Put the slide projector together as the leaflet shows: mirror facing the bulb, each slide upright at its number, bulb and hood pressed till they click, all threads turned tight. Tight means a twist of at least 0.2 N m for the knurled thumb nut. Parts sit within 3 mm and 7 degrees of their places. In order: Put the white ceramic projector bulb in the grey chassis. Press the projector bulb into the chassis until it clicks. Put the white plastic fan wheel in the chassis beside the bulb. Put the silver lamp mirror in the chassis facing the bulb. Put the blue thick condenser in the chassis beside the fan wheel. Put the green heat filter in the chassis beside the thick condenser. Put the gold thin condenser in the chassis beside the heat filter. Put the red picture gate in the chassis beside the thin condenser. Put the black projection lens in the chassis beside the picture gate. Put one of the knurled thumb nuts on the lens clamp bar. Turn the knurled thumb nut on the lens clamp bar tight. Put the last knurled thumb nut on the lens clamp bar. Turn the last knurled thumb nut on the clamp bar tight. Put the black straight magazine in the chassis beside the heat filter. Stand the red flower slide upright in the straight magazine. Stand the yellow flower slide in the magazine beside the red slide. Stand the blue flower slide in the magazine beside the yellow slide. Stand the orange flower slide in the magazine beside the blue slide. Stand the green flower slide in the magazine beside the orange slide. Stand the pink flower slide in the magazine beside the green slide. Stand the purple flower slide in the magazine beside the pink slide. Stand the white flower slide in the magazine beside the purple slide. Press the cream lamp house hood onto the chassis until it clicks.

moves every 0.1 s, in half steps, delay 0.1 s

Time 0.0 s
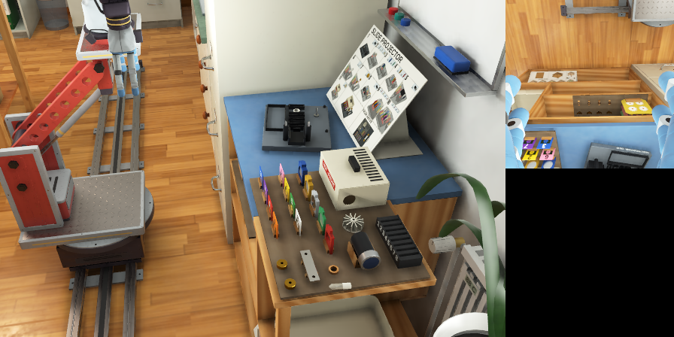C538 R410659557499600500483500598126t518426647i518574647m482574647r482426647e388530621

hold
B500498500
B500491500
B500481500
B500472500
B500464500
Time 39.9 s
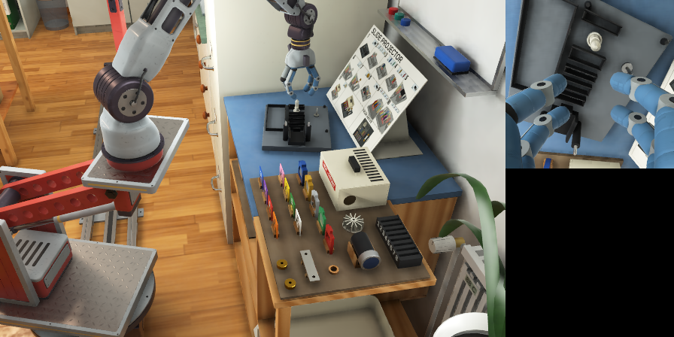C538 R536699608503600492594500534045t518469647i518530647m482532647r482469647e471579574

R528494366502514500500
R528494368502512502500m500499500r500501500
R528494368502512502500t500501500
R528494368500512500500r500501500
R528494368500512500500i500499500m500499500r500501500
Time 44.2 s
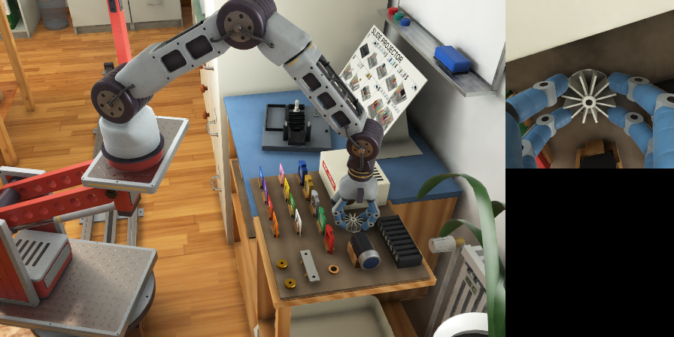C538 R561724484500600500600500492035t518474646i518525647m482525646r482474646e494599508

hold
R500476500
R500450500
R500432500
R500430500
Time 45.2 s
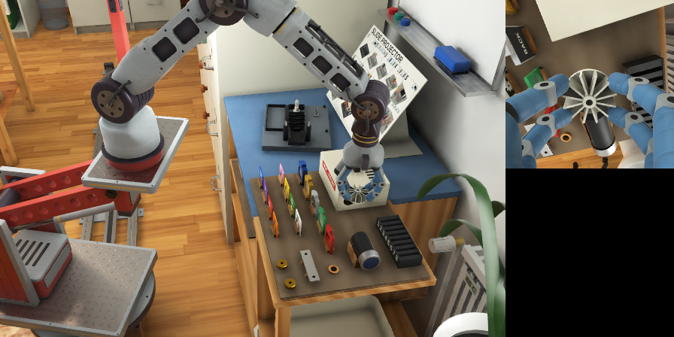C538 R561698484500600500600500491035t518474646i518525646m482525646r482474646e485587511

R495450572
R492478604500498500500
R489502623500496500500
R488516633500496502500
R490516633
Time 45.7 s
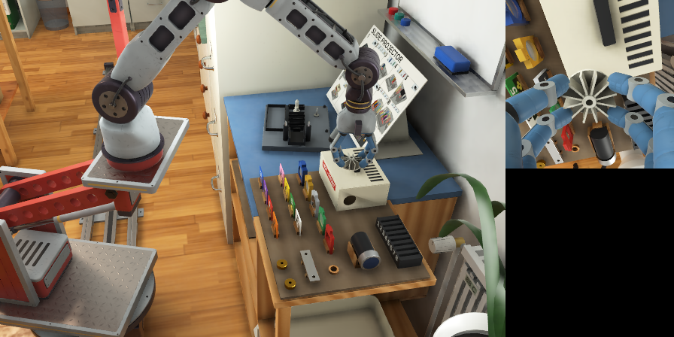C538 R558691512500600499600500493035t518474646i518525646m482525646r482474646e480578526

R490516633502496500500
R488514633502496500500
R488516633
R488516633502498500500
R488516633502496500500
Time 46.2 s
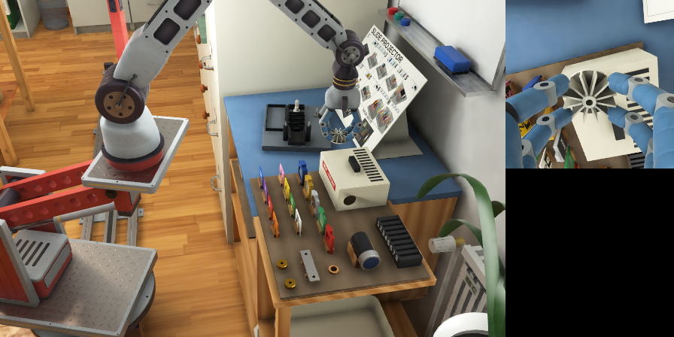C538 R556695545500600499600500496035t518474646i518525646m482525646r482474646e479577539

R488516633500496500500
R490516633500496502500
R488516631502496502500
R490516631
R488516633502498500500
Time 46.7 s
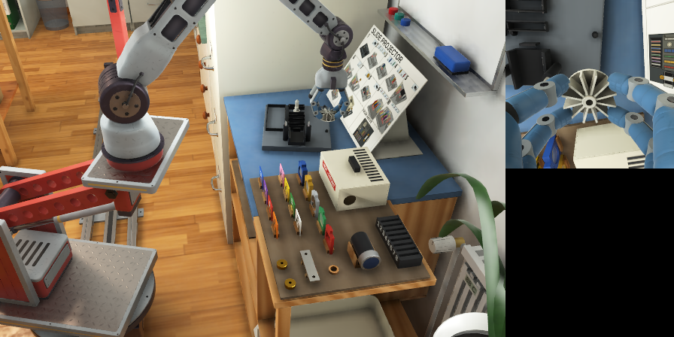C538 R553699580500600499600500499035t518474646i518525646m482525646r482474646e480580557

R490516633500496500500
R489516625500496500500
R491522602
R493528574502498500500
R496528539
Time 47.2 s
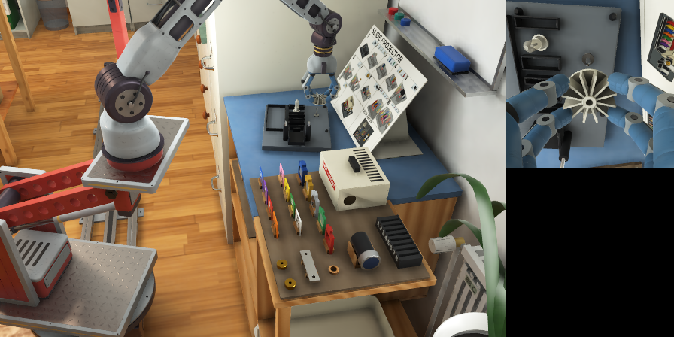C538 R551704612500600499600500501035t518474646i518525646m482525646r482474646e482588574

R500524512
R502518500
R500514500
hold
hold
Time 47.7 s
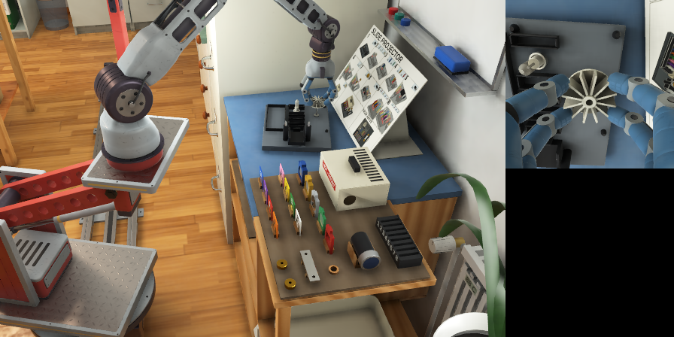C538 R550710615500600500600500502035t518474646i518525646m482525646r482474646e483592578

hold
R500504498502500500500
R500508498504502499500
R502510500504502497500
R500510500
R500512500
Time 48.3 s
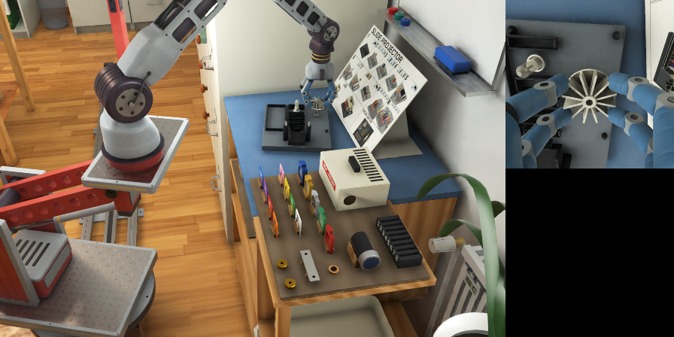C538 R551711615501600502600499501035t518474646i518525646m482525646r482474646e484592577

R500512500
R500510500
R500510500
R500512500
R500510500
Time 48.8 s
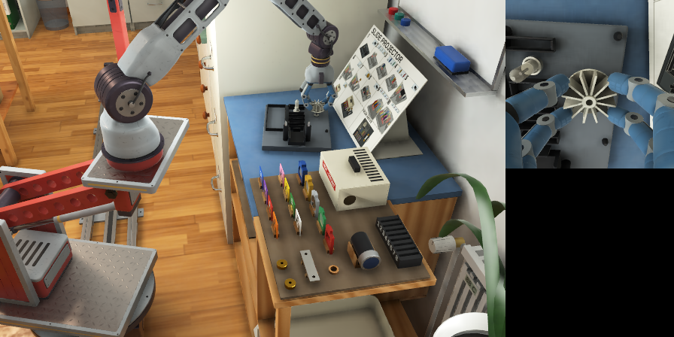C538 R550714615501600502600499501035t518474646i518525646m482525646r482474646e485593578

R500510500
R500510500
R500512500
R500512500
R500512500
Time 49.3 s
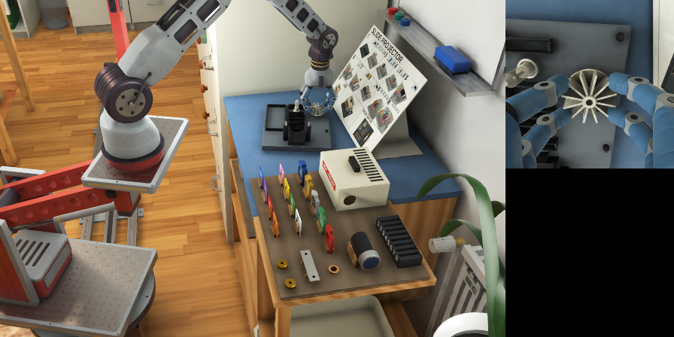C538 R550717615501600502600499501035t518474646i518525646m482525646r482474646e486595579

R500510500
R500508500
hold
hold
hold
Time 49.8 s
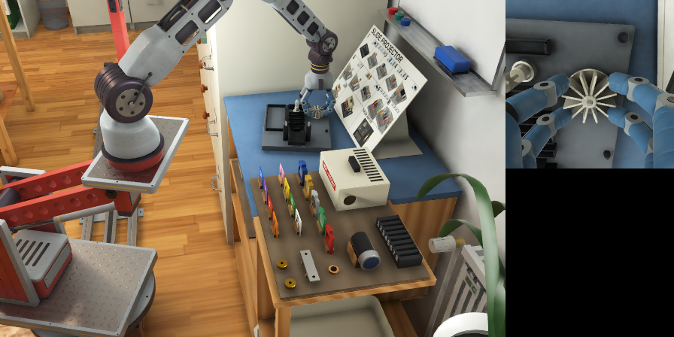C538 R550719615501600502600499501037t518473646i518526647m482526646r482473646e486596579

Rt500504499i500493498m500494498r500506498
Rt500501500i500499500m500499500r500501500
Rt500499500i500501500m500501500r500499500
hold
Rt500499500i500501500m500501500r500499500
Rt500499500i500501500m500501500r500499500
Rt500497500i500503500m500503500r500497500
Ri500502500m500502500r500498500
Rt500499500i500503500m500502500r500498500
Rm500502500
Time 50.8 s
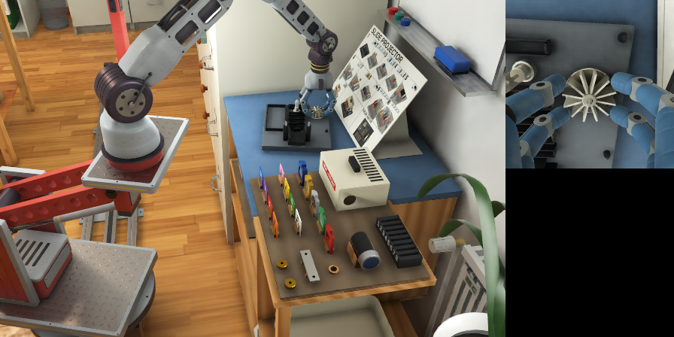C538 R550719615501600502600499501044t518470646i518529647m482529646r482470646e486596579

R500488500t500499500r500499500
R500464500t500499500
R500446500
R500442500
R500456500
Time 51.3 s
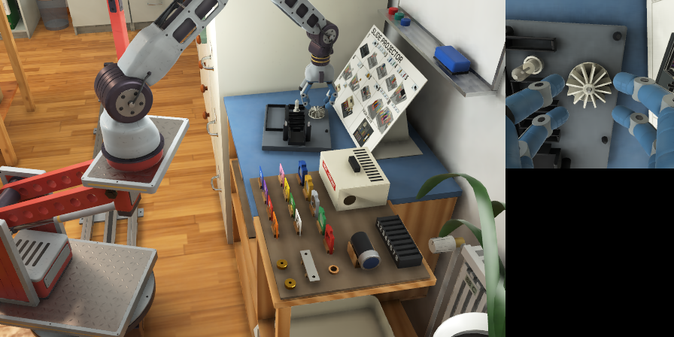C538 R550711615501600502600499501046t518469646i518530647m482531646r482470646e484593578

R500478500
hold
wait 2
Rt500498501i500503501m500502501r500497501
Rt500488504i500513503m500513503r500487503
Rt500475504i500528503m500528503r500472503
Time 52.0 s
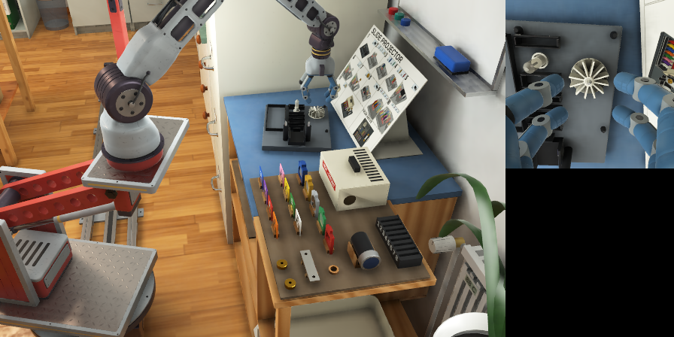C538 R550707615501600502600499501049t518467647i518532647m482532647r482468647e482590577

Rt500464500i500536500m500536500r500464500
Ri500530496m500530497r500469497
Rt500481496i500518496
Rr500493498
Rm500503499
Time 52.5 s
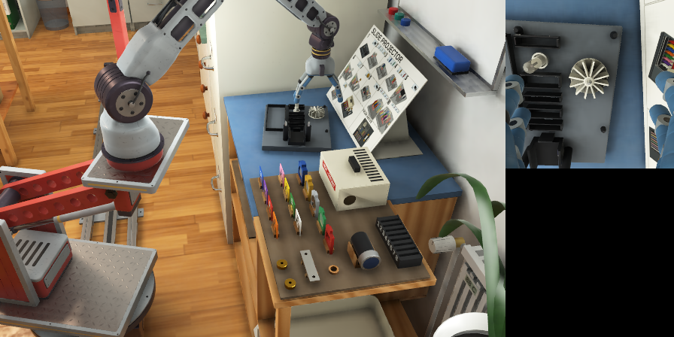C538 R550707615501600502600499501126t518427647i518572647m482572647r482427647e482590577

Rt500500499
R500488498t500505500i500496500m500497500r500503500
R499468496500502500500t500509500i500493500m500493500r500507500
R496454474500510500500t500510500i500490500m500490500r500509500
R493454438500520502500t500510500i500490500m500490500r500510500
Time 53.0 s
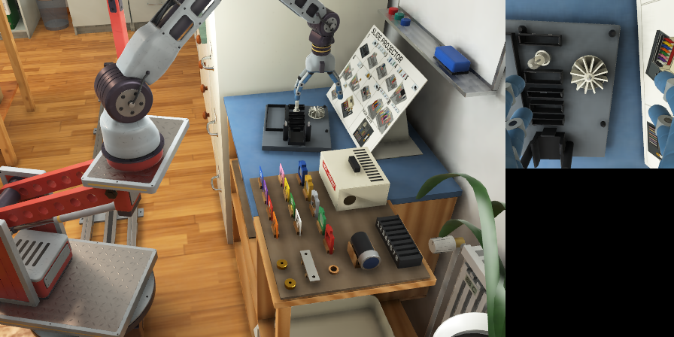C538 R550702614501600502600499500120t518432647i518568647m482568647r482432647e481588576

R488468407500530502500t500508500i500490500m500490500r500510500
R483488387500538500500t500506500i500490500m500490500r500510500
R481502377498542500500t500505500i500489500m500490500r500510500
R483506373498544500500t500506500i500489500m500490500r500510500
R483506373498544502500t500507500i500489499m500489499r500510500
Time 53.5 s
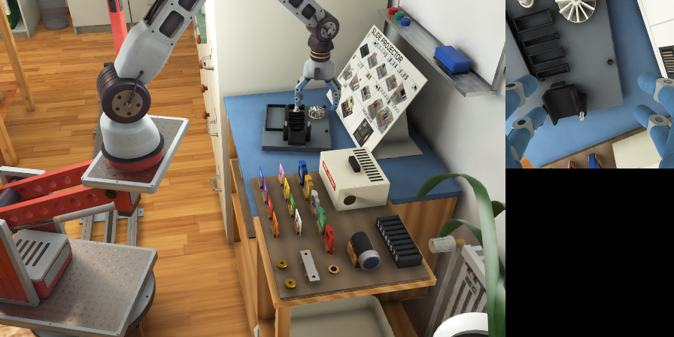C538 R546698583501600501593499464090t518445647i518550647m482551647r482449647e475576559

R481502373498542502500t500507500i500489494m500489495r500510496
R481504373498542500500t500508500i500489489m500489490r500511491
R481504373498542500500t500508497i500489486m500490487r500511487
R481506373498542500500t500508493i500490489m500491488r500510487
R481506373498542500500t500508491i500490494m500491493r500509492
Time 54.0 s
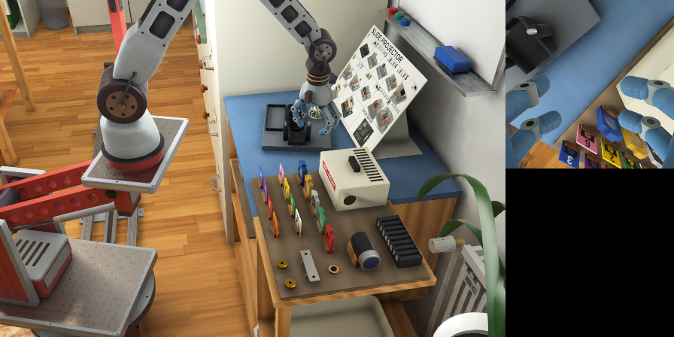C538 R541699552501600501575500433061t518457645i518533634m482534635r482465636e472572546

R481504375498542502500t500509488i500490498m500490497r500509496
R483504375500542502500t500510490i500495499m500494499r500510499
R483504373498542500500t500509494i500495500m500495500r500505500
R483506373498544500500t500507498m500496500r500504500
R481506379498542502500t500506499
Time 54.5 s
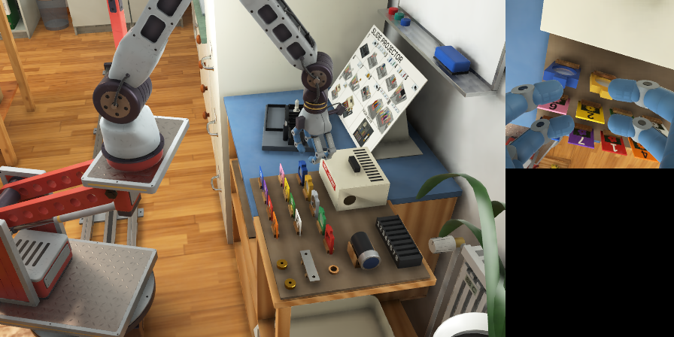C538 R535700515501600500539500408034t518472631i518522631m482523631r482477631e469570527

R483508389498536502500t500505500
R487516415498528500500t500503500
R495528452498516500500t500504499i500496498m500496498r500504498
R497528482498506500500t500501500i500499500m500499500r500501500
R499514494t500501500i500499500m500499500r500501500
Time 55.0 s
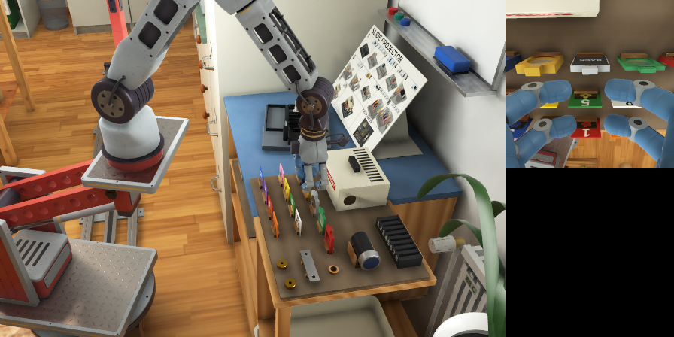C538 R532705496500600500518500402025t518479630i518519630m482519630r482481630e471573517

Ri500502501m500502501r500498501
hold
Rm500501500
R500508502
R503524504
R503534504
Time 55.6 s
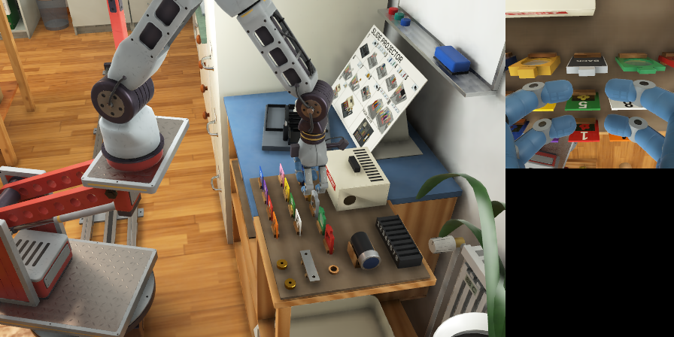C538 R532707496500600500518500402027t518479631i518521631m482521630r482479631e473574517

R502536502
R500530502
R500526502
R500518500
hold
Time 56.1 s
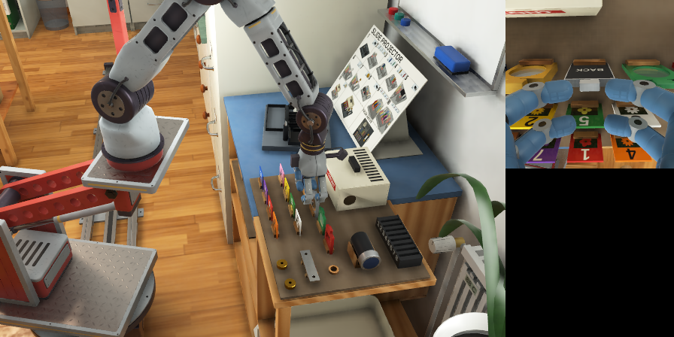C538 R533714497500600500518500402027t518479631i518521631m482521630r482479631e477578516

hold
hold
Rt500504500i500496500m500497500r500503500
Rt500506500i500495500m500495500r500505500
Ri500495500r500505500
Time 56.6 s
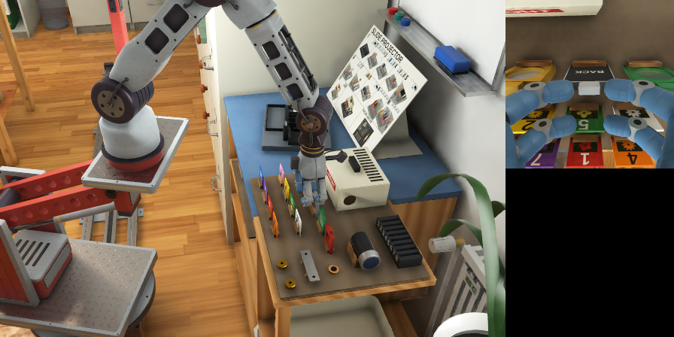C538 R532716497500600500518500402023t518481631i518519631m482520630r482480631e478578515

Rt500503500i500495500m500495500r500505500
Rt500502500i500495500m500495500r500505500
Rt500498500i500499500m500499500r500501500
Rt500500498i500497497m500498498r500502498
Rt500503497i500494496m500496497r500505497
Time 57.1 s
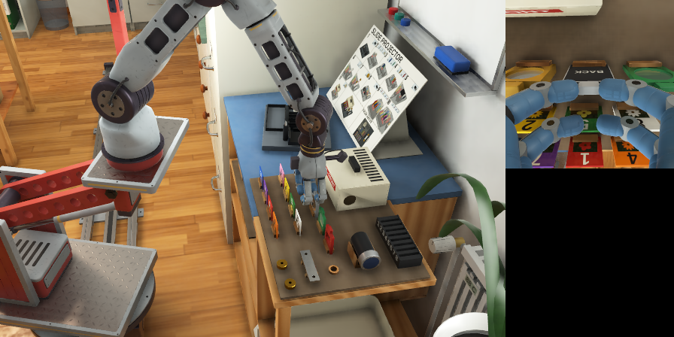C538 R532716497500600500518500402016t518483631i518515631m482514630r482486631e478578515

Rt500505497i500493496m500494496r500506496
hold
Rt500506498i500492497m500495499r500504499
Rr500503500
Rt500506498i500491497r500503500
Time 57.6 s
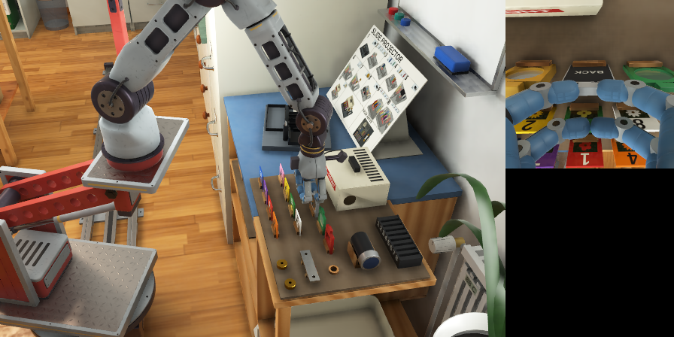C538 R532716497500600500518500402014t518485630i518514630m482507627r482492627e478578515

hold
hold
R500476500
R500452500
R500434500
R500430502
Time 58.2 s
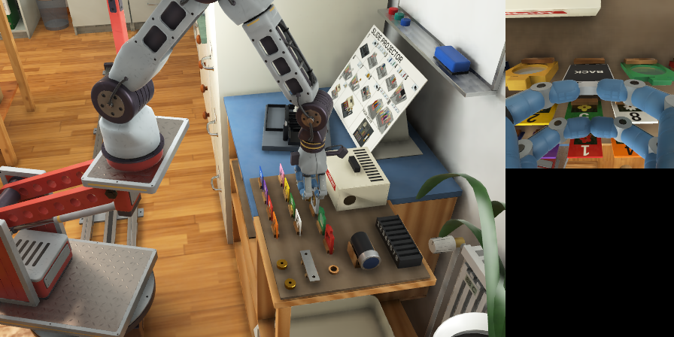C538 R532709497500600499518499402013t518485630i518514631m482507627r482493627e473574517

R500424510502498500500
R502426524502494500500
R501442561500482500500
R501464599500470500500
R501482623500462500500
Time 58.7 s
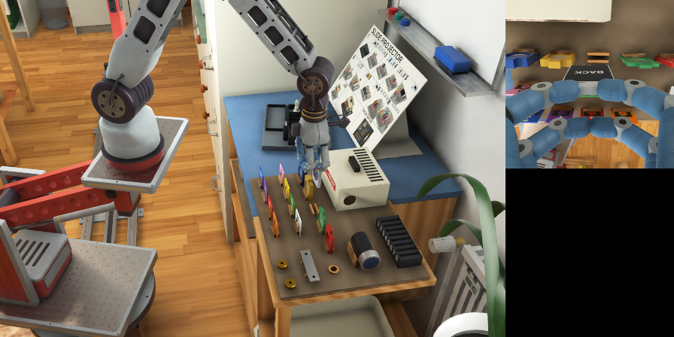C538 R533691506501600500527500404013t518485630i518514631m482507627r482493627e463566525

R500492632500460502500
R501496635500460502500
R501498635500458500500
R500498634502458500500
R500498634502460500500
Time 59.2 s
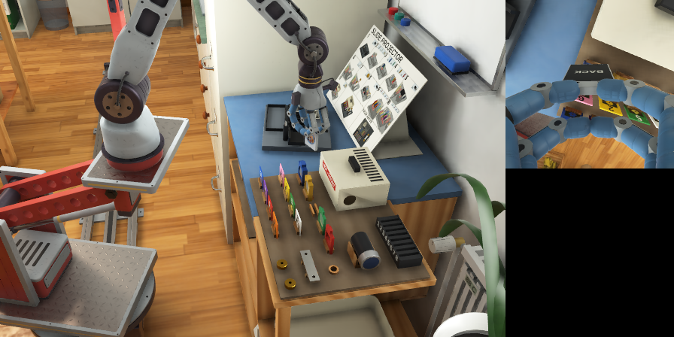C538 R533689538500600499558499418013t518485630i518514631m482507627r482493627e461565538

R500498634502460500500
R501498635502458500500
R503496635502460500500
R501496635502460502500
R500496634502458502500
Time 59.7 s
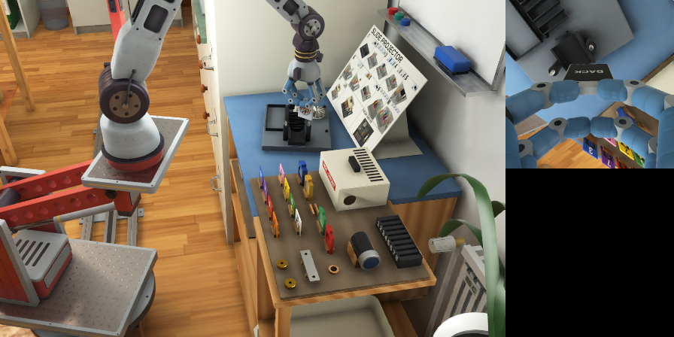C538 R533689574501600499584499446013t518485630i518514631m482507627r482493627e463567553

R500498634502458500500
R501498635502460500500
R500502632500462500500
R501520613500466500500
R501542589502472500500
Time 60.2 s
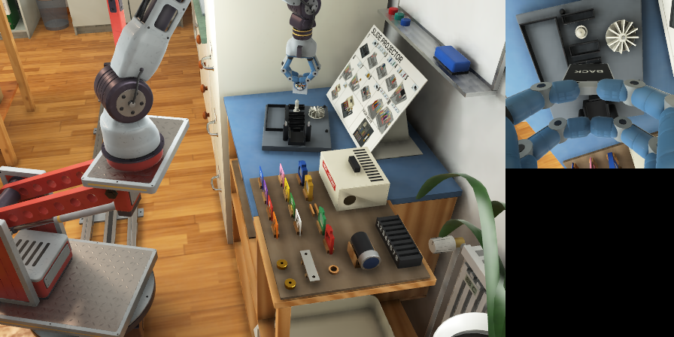C538 R534689614500600499599500484013t518485630i518514631m482507627r482493627e467576574

R502560552502484500500
R499568520502494500500
R501564504
R500550500
R500528498
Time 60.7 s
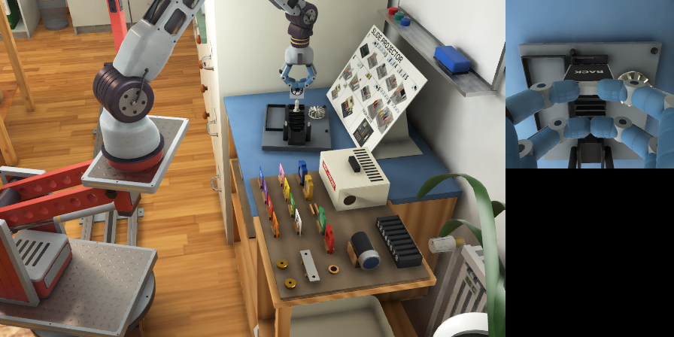C538 R534703624500600499600500495013t518485630i518514631m482507627r482493627e473583580

hold
hold
R500500500
hold
R502504500
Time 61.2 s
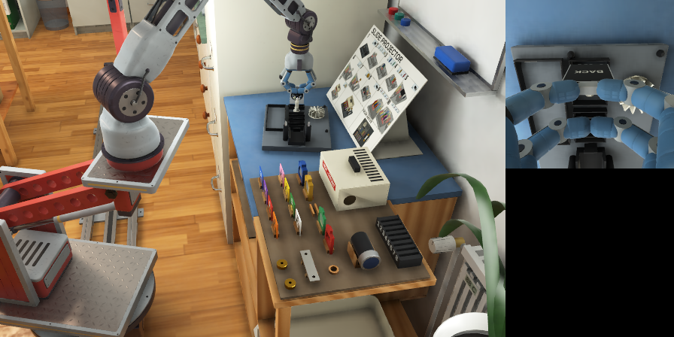C538 R534707623500600500600500495013t518485630i518514631m482507627r482493627e474585581

R502508500502500500500
R502512500
R500510500
R500510500
R500510500
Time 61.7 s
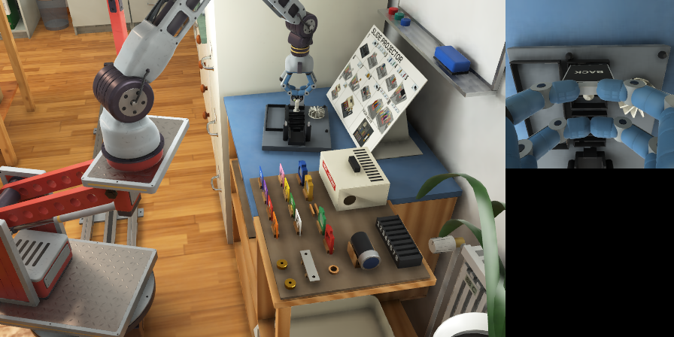C538 R534709623500600501600500495013t518485630i518514631m482507627r482493627e475586581

R500510500
R500510500
R500510500
R500510500
R500506500
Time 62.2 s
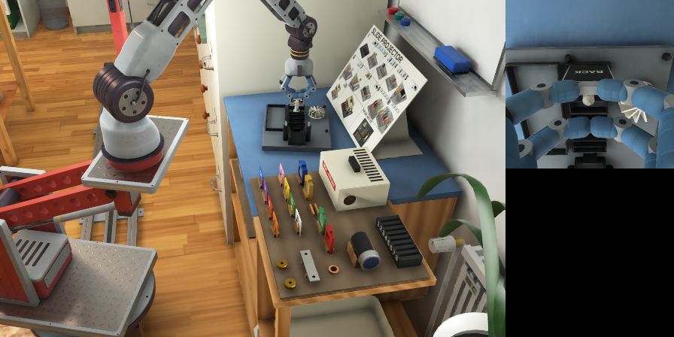C538 R534712623500600501600500495013t518485630i518514631m482507627r482493627e476587582

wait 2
Rt500503499i500495498m500499500r500501500
Rt500501500i500499500m500499500r500501500
Rt500499500i500501500m500501500r500499500
hold
Rt500499500i500501500m500502500r500498500
Rt500499500i500501500
Rt500495500i500505500m500505500r500495500
Rt500492500i500508500m500510502r500489502
Rt500496500i500508499m500510502
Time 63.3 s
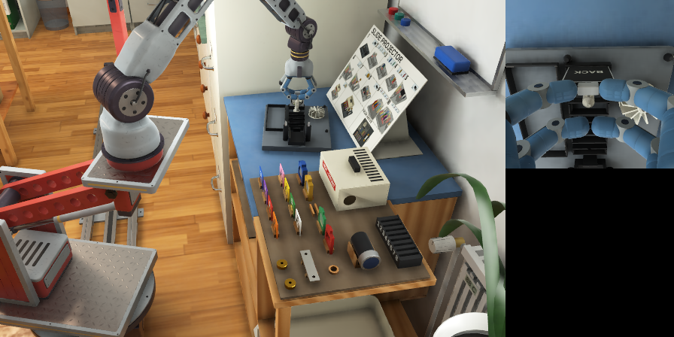C538 R534712623500600501600500495019t518482631i518516631m482510628r482491628e476587582

Ri500506499m500508502r500492502
Rt500502500i500502500
Ri500498500
R500488498m500501501
R499468496500502500500
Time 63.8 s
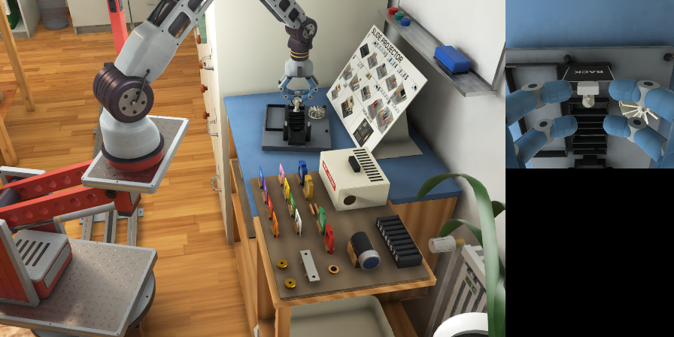C538 R534712623500600501600500495030t518478631i518524630m482520630r482480630e476587582

R498456476500510500500
R495454444500524500500
R494466410500538500500
R493484386498548500500
R491498374498552502500
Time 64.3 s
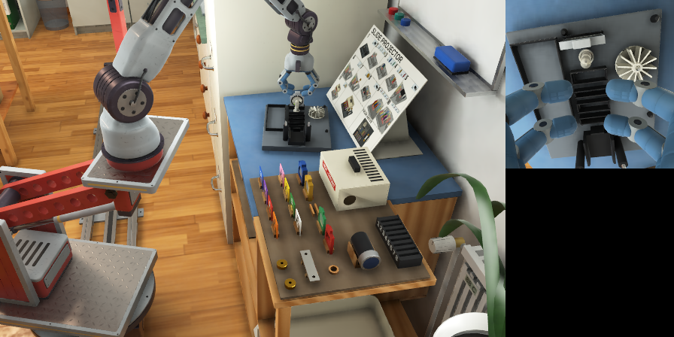C538 R533703612501600501598499478027t518479631i518522630m482521631r482480630e471579574

R490498370500552502500
R490498370500552500500
R489498372498552500500
R491500374498554500500
R490500372498554500500
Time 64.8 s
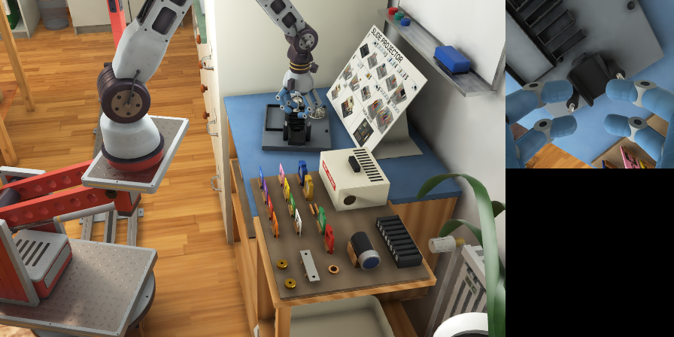C538 R530702578500600501576500435027t518479631i518522630m482521631r482480630e468571556

R490500372498552500500
R490500372498552500500
R491498376498550500500
R491500386498546500500
R495508412498536500500
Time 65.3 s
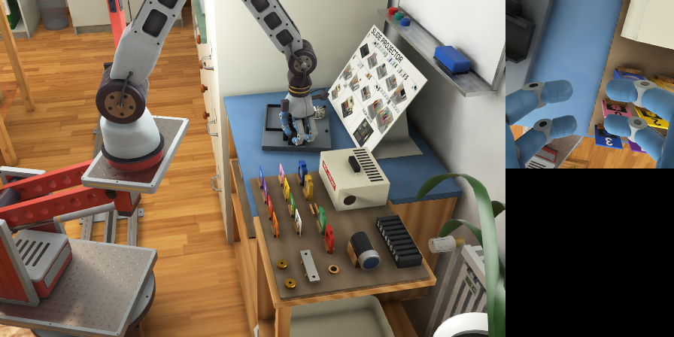C538 R528702543500600500536500407027t518479631i518522630m482521631r482480630e466568540

R496522446498522500500
R498524476498510500500
hold
R500502500
R500500500500500500500
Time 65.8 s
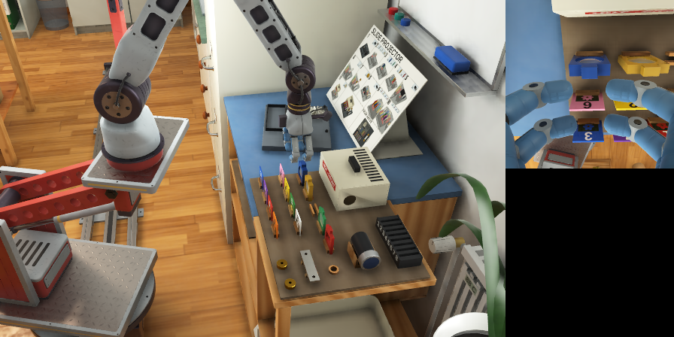C538 R526706530500600500518500402027t518479631i518522630m482521631r482480630e468569534

R500500500
hold
R500508500
R502522500
R502532500
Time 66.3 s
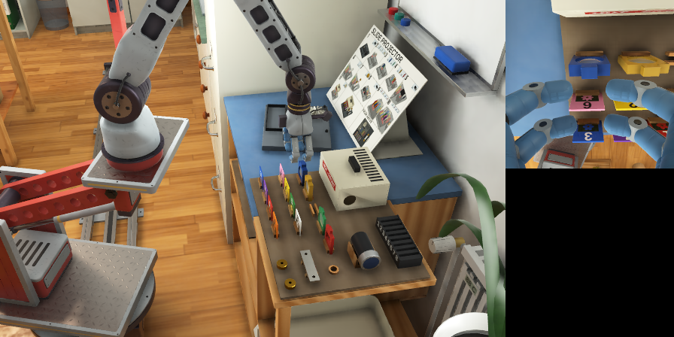C538 R526706530500600500518500402027t518479631i518522630m482521631r482480630e468569534

R502534500500502500500
R502532500
R500526500
R500518500
hold
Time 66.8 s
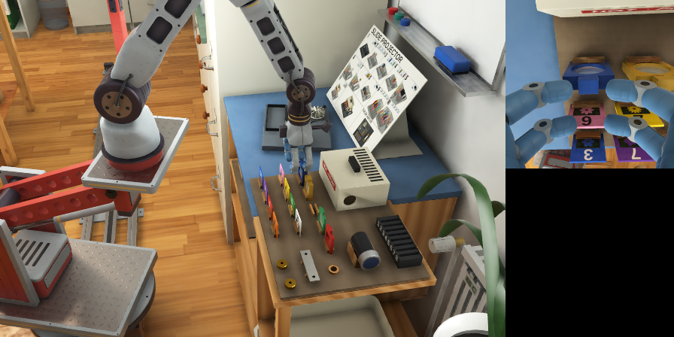C538 R527715530500600500517500401027t518479631i518522630m482521631r482480630e475573533

hold
hold
Rt500504500i500497501m500496500r500503501
Rt500505500i500494501m500495500r500504501
Ri500494500m500495500r500505500
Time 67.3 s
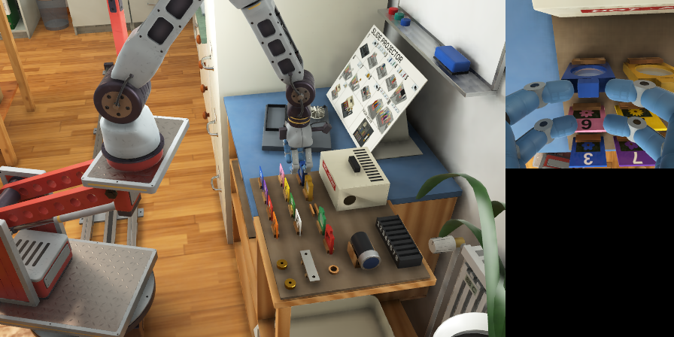C538 R527716530500600500517500401024t518481631i518520631m482519631r482481631e475574533

Rt500503500i500495500m500495500r500505500
Rt500503500i500495500m500495500r500505500
Rt500499499i500499499m500499499r500501499
Rt500500499i500496498m500497498r500503498
Rt500503497i500493495m500495496r500505496
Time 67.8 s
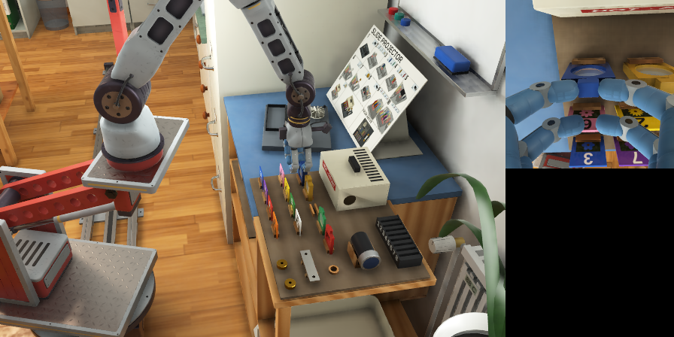C538 R527716530500600500517500401016t518483631i518515631m482513630r482487630e475574533

Ri500493496m500494497r500506497
Rt500506498i500492497m500494498r500506498
Rt500506498
Rt500507498i500492497m500497499r500503499
Ri500491496r500503499
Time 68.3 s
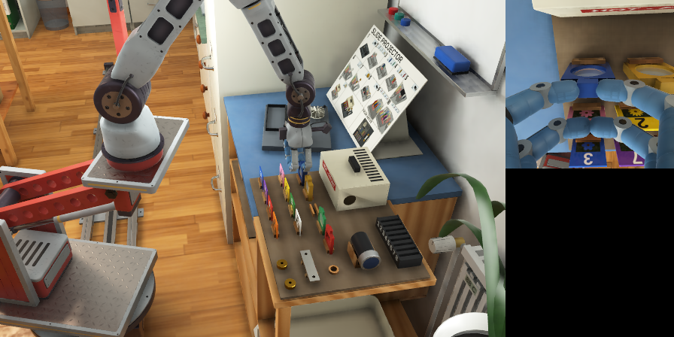C538 R527716530500600500517500401014t518484630i518514630m482507627r482493627e475574533

R500488500
R500464500
R500444500
R500432500
R500428502500498500500
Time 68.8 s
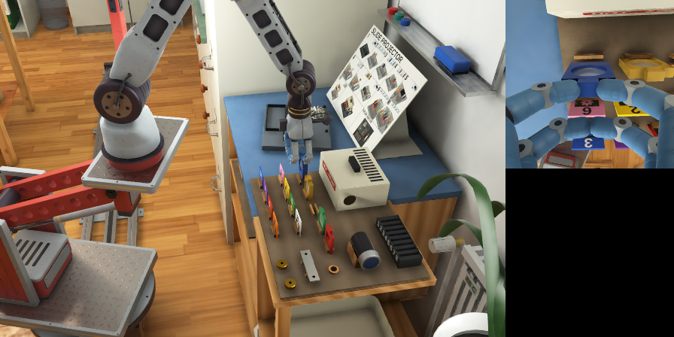C538 R527707530500600500517500401013t518485631i518514631m482507627r482494627e470570534

R501426506
R502432526500488502500
R505442560500470502500
R509460596500454500500
R508482620500444500500
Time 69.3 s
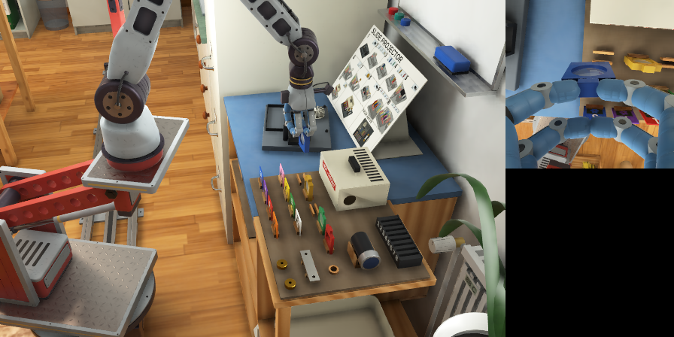C538 R528689539500600500532500405013t518485631i518514631m482507627r482494627e458563537

R510498630500440500500
R510502632502438500500
R510500634502436500500
R508500634502436500500
R508502634502436500500
